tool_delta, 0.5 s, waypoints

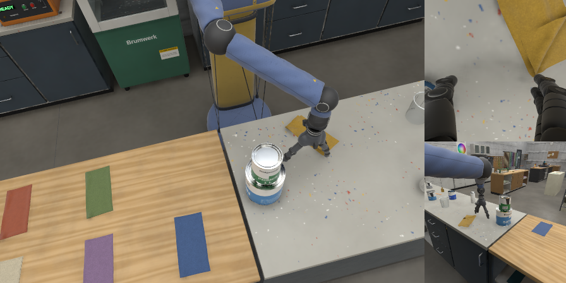R 310 1154 686, -1 100 0, 99 1 15, 152, tips 0 -91 177, 15 90 178, -15 90 178. Camera 1210, -8 83 56, 100 9 0

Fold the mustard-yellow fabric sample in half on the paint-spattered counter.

R594510493500500479467t500518500i500476501m500476500
